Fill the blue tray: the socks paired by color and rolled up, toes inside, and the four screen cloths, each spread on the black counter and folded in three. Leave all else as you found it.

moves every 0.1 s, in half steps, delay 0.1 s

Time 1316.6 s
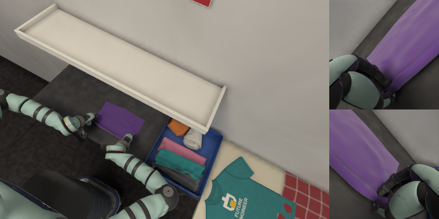C562 R479738324503600507546493588003t514535601i518549603m503553604e522678252 L428738350503600507454507412003t514465601i517451603m504448604e345678347

R501498504502500499500t500505499m500497500 L501498504502500499500t500494498i500506499m500503500
Ri500495499m500497500 Lt500493497m500503499
R501498502t500506498i500494498m500496500 L501498502502500499500t500493497i500507498m500504499
R501498502502502499500t500507497 L501498502t500492497
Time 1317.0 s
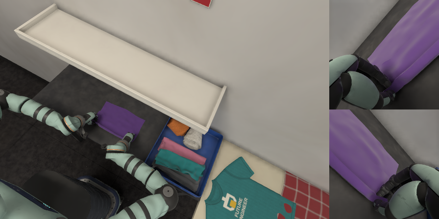C562 R479738324504600507546492588001t514536602i517548604m503551604e522678253 L428738351504600507454508412002t514465602i517452604m503450604e345678347

R503498503503502497500m501496499 L501498502502500499500
Ri500494498 L500498503i500507497
R500498500498498501500 L501498502t500491497i500508497
R500498500497498503500m500496499 L501496502497500503500
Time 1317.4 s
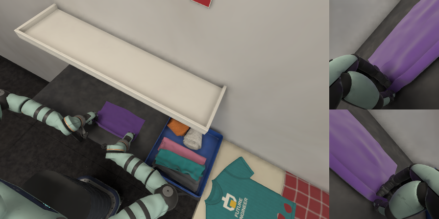C562 R479738325505600508547490588001t514536602i518548604m504550604e522678253 L428738352505600508454509412001t514465602i518452604m503451604e345678347

R500498500 Lm500503500
Rt500508497
Ri499494498 L499498498m500503499
Lt500491496i499509497
Ri499493498
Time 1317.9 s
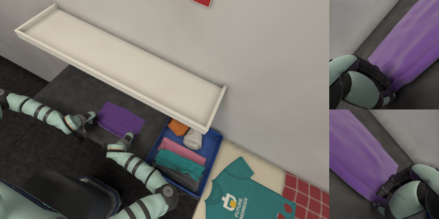C562 R479738325504600507546492588001t514535602i517548604m504549605e522678253 L428738352504600507454508412000t514465602i518452604m503452604e346677347

Rt500509497
hold
Rm500496499
R500496500498500501500i500493497m500495498 L500494500
R504480507496500501500t500510496 L504478507497500503500
R509462516493500504500i500492497 L507462515493500504500
R511452519491502505500 L508454519491500505500
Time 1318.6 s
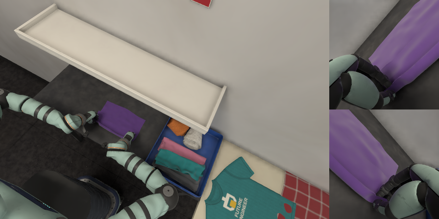C562 R480737326503600506546494589000t514535602i517548604m503549605e522677253 L429736353503600506454506412000t514465602i518452604m503452604e346676347

R510452518491502505500 L508452519491500505500
R511460522491500505500 L511458522491500505500
R513466528490500506500 L513468525490500506500
R515468527487500506500 L514470530487500506500e519472505
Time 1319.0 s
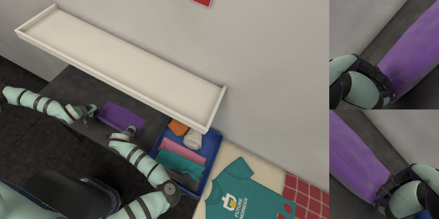C562 R482728331499600499547502588000t514535602i517548604m503548604e522670256 L431727357499600499453498412000t514465602i518452604m503452604e347669349

R515470527487500506500 L514470530487500506500e519472505
R513476528490500506500 L513476525490500506500
R513484525490500506500 L512484524490500506500
R514488522490500506500 L511488522490500506500t500490496
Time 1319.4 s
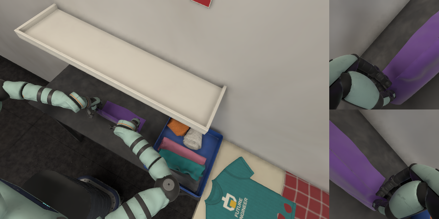C562 R485722337494599489546513588000t514535602i517548604m503548604e520665260 L434722364494599489454488412000t514465602i518452604m503452604e351663350

R511488522490500506500 L511488519488500505500
R506492513 L506492510m500503499
hold
L499496498
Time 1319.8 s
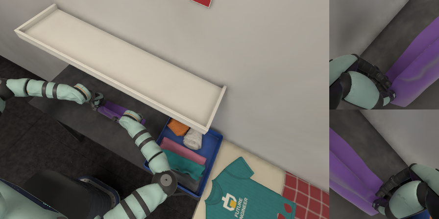C562 R488720341490598482546521586000t514535602i517548604m503548604e518664264 L436720368491598481454479414000t514465602i518452604m503452604e355662350

hold
hold
hold
hold
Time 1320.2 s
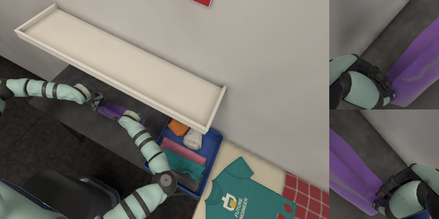C562 R488720341490598482546520586000t514535602i517548604m503548604e518664264 L436720368491598482454479413000t514465602i518452604m503453604e355662350

R499496498
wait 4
R505502509496500501500 L504502507497500503500
R511506519493500504500 L509506516493500504500
R514508522493500504500 L511508522493500504500
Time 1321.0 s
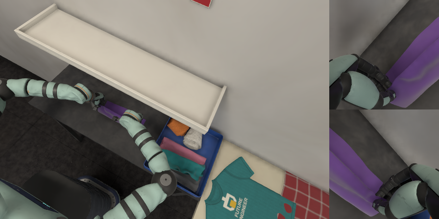C562 R489721343490597480546523586000t514535602i517548604m503548604e517664266 L437721369490597480455477414000t514465602i518452604m503453604e357663350

R511508522493500504500 L511508522493500504500
R512506521493500504500 L511508522493500504500
R511508519493500504500 L511508519494500505500
R510512518494500502500 L509510516495500504500
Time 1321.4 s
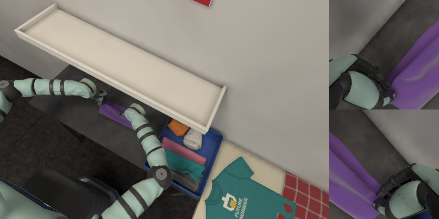C562 R492723348486595473545530584000t514535602i517548604m503548604e513666270 L440724374486595473456470416000t514465602i518452604m503453604e363665349

R509514516497500503500 L507514515494500502500
R507516515495500504500 L507516515494500502500
R507516515494500502500 L509516514497500503500
R507516515496500501500 L506516513497500503500
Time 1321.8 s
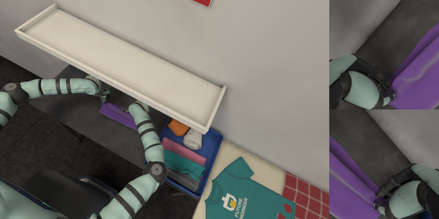C562 R493727352484594470544535583000t514535602i517548604m503548604e509668273 L442727378484594469456465417000t514465602i518452604m503453604e367667348

R507516515497500503500 L506516513497500503500
R505516509 L505516509
R504516505 L503516503
R503514503 L501516502
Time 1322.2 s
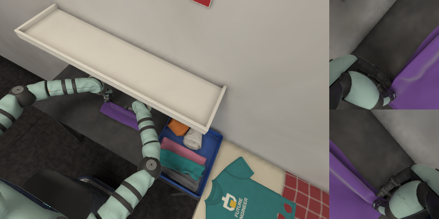C562 R495731355482592466543538582000t514535602i517548604m503548604e505670277 L443731381482593467457462418000t514465602i518452604m503453604e372669347

R503514503 L500514503
R501508502 L501508502
hold
hold
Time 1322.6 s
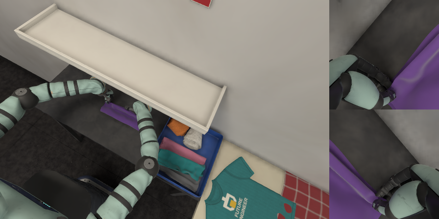C562 R496735356482593467543538582000t514535602i517548604m503548604e503672278 L444735382482593467457463418000t514465602i518452604m503453604e374672346

hold
hold
L497496497
R499496496 L497494497
hold
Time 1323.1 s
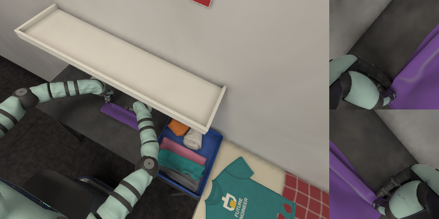C562 R496735356482593467543537582000t514535602i517548604m503548604e503672278 L444735382482593467457463418000t514465602i518452604m503453604e374671346

hold
hold
R499496498505500496500t500509497i500493498m500497499 L499496498505500496500t500491497i499508497
R500496500510500494500t500502499i500498499m501500500 L500496500509500495500t499498499i500503499m500499500
R500496500512500493500t499493502i500504501m500505501 L500496500510500494500t499507501i500496500m500494501
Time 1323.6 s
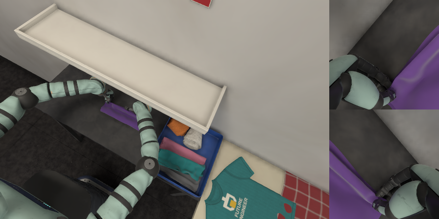C562 R496735356484593468544536583000t514535603i517548604m503548604e504672277 L444735382483594469456465417000t514465602i518452604m503453604e373671346

R500496500513500494500t499492502m500504501 L500496500512498493500t499509502i500495501
R501494502513500494500t498485502i500511501m500510501e511496491 L498496501515498493500t499515502i500489501m501490501
R501494502515500493500t499493501i500504500m500502500 L501494502516500491500t499507502i500495501m500497501
R501494502516500491500t500492500i500507500m500506500 L500494503516500491500t500509500i500493500m500493500
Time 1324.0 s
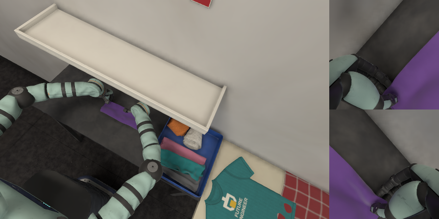C562 R496734357489597479545524586017t513525605i518554605m504555605e508672274 L444734383489597479455477414018t513476604i517445605m503445605e368672347

R500492500516498491500t500499500i500501500m500501500 L500492500515502493500t500502500i500499500m500499500
R499484496515488493500t500494500i500506500m500506500 L497484497514512491500t500505500i500495500m500494500
R497474490513478494500t500498500i500501500m500502500 L495474494512522490500t500501500i500498500m500499500e470490507
R497470487512474495500t500495500i500505500m500505500 L491470492512528493500t500504500i500496500m500496500
